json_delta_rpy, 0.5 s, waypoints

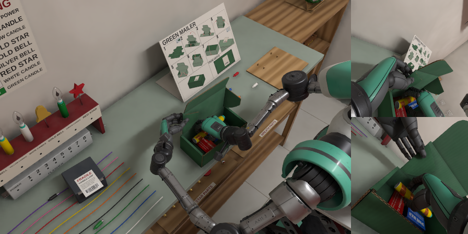R 499 140 60, 41 -14 -90, 91 6 41, 22, tips 15 29 124, 23 67 125, 6 66 125, -11 43 56, -22 42 51. L 544 202 168, -16 -97 -15, -98 17 -4, 0, tips 16 -43 124, 22 -57 125, 5 -57 122, -12 -56 119, -27 -57 109. Base. Camera 9 809 1142, 45 -46 -76, -72 -69 0

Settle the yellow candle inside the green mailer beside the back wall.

{"right": {"position": {"x": 11.4, "y": 0.7, "z": -13.5}, "rotation": {"roll": 0.5, "pitch": -7.3, "yaw": 1.3}, "grip": 0.07, "thumb": {"thumb_x": 1.1, "thumb_y": 10.1, "thumb_z": -2.5}, "index": {"index_x": -0.6, "index_y": -5.2, "index_z": -1.2}, "middle": {"middle_x": -0.2, "middle_y": -5.3, "middle_z": -1.9}, "ring": {"ring_x": -0.2, "ring_y": 0.3, "ring_z": -0.4}, "little": {"little_x": 0.7, "little_y": -0.9, "little_z": 0.7}}, "left": {"position": {"x": 0.1, "y": 0.2, "z": -1.1}, "rotation": {"roll": 0.0, "pitch": 0.1, "yaw": 0.0}, "thumb": {"thumb_x": 1.1, "thumb_y": -28.8, "thumb_z": -14.9}, "index": {"index_x": -1.8, "index_y": 15.3, "index_z": -6.5}, "middle": {"middle_x": 0.0, "middle_y": 6.9, "middle_z": -4.0}, "ring": {"ring_x": 0.4, "ring_y": 3.4, "ring_z": -1.1}, "little": {"little_x": -0.3, "little_y": -0.6, "little_z": 0.0}}}
